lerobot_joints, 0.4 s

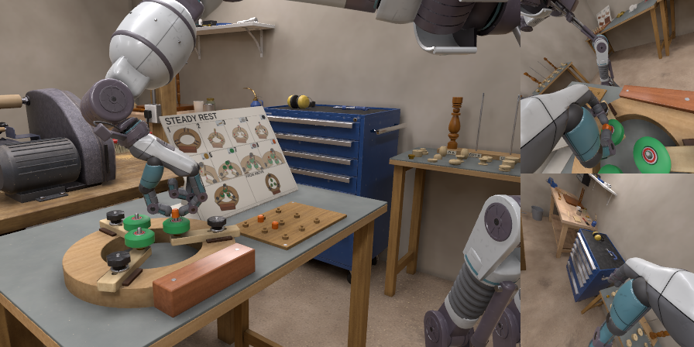R joints 113 22 -60 113 67 -115 78, 599 53 573, 0 0 -100, 100 0 0, 119, tips 21 -14 152, 30 130 154, 6 130 155. L joints -29 109 -84 81 40 78 -29, -102 794 93, 1 0 -100, -18 98 0, 3, tips 24 -41 133, 27 -72 135, 9 -56 81. Torso joints 517. Base. Camera -887 663 373, 97 -5 -24, -5 -100 0
{"right_j1.pos": 112.6, "right_j2.pos": 21.5, "right_j3.pos": -60.2, "right_j4.pos": 112.9, "right_j5.pos": 66.7, "right_j6.pos": -115.1, "right_j7.pos": 78.1, "right_grip.pos": 100, "right_thumb_x.pos": 21.3, "right_thumb_y.pos": -13.6, "right_thumb_z.pos": 151.9, "right_index_x.pos": 30.0, "right_index_y.pos": 129.6, "right_index_z.pos": 153.6, "right_middle_x.pos": 5.7, "right_middle_y.pos": 130.3, "right_middle_z.pos": 154.5, "left_j1.pos": -28.7, "left_j2.pos": 108.8, "left_j3.pos": -83.6, "left_j4.pos": 81.4, "left_j5.pos": 39.9, "left_j6.pos": 77.5, "left_j7.pos": -29.3, "left_grip.pos": 2, "left_thumb_x.pos": 24.5, "left_thumb_y.pos": -40.6, "left_thumb_z.pos": 132.9, "left_index_x.pos": 27.2, "left_index_y.pos": -72.2, "left_index_z.pos": 135.4, "left_middle_x.pos": 8.8, "left_middle_y.pos": -55.5, "left_middle_z.pos": 81.1, "t1.pos": 517.2, "forward.pos": 0.0, "left.pos": 0.0, "turn_left.pos": 0.0}

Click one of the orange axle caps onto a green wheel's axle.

{"right_j1.pos": 112.7, "right_j2.pos": 21.5, "right_j3.pos": -60.2, "right_j4.pos": 112.8, "right_j5.pos": 66.7, "right_j6.pos": -115.1, "right_j7.pos": 78.1, "right_grip.pos": 100, "right_thumb_x.pos": 21.2, "right_thumb_y.pos": -13.5, "right_thumb_z.pos": 151.9, "right_index_x.pos": 30.0, "right_index_y.pos": 129.5, "right_index_z.pos": 153.6, "right_middle_x.pos": 5.7, "right_middle_y.pos": 130.2, "right_middle_z.pos": 154.5, "left_j1.pos": -28.7, "left_j2.pos": 108.0, "left_j3.pos": -82.8, "left_j4.pos": 80.7, "left_j5.pos": 39.6, "left_j6.pos": 76.9, "left_j7.pos": -28.8, "left_grip.pos": 0, "left_thumb_x.pos": 26.5, "left_thumb_y.pos": -49.6, "left_thumb_z.pos": 130.0, "left_index_x.pos": 28.2, "left_index_y.pos": -63.2, "left_index_z.pos": 131.7, "left_middle_x.pos": 8.8, "left_middle_y.pos": -55.6, "left_middle_z.pos": 79.0, "t1.pos": 517.2, "forward.pos": 0.0, "left.pos": 0.1, "turn_left.pos": 0.0}
